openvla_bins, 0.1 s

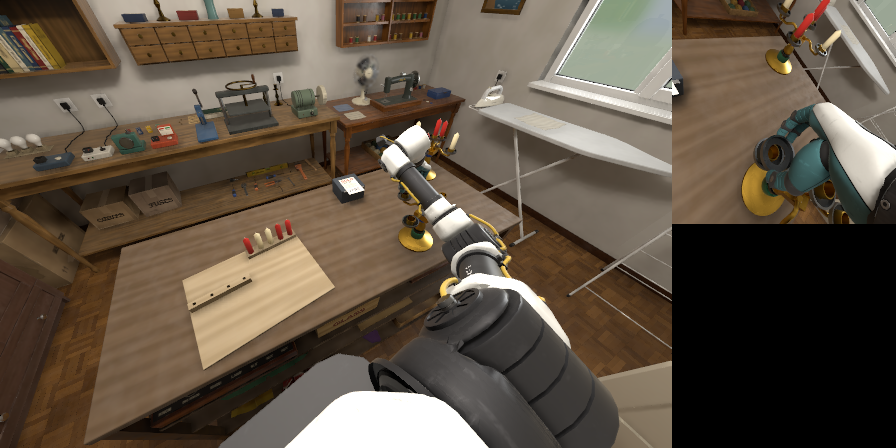R 251 -136 798, -2 72 69, 61 -54 58, 46, tips 15 15 125, 24 76 126, 6 76 125, -10 43 56, -22 42 51. Base. Head -37 46. Camera 696, 0 -69 -72

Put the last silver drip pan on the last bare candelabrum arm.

148 128 129 128 143 144 82 128 128 128 128 128 128 128 128 128 128 128 128 128 128 128 128 128 128 128 128
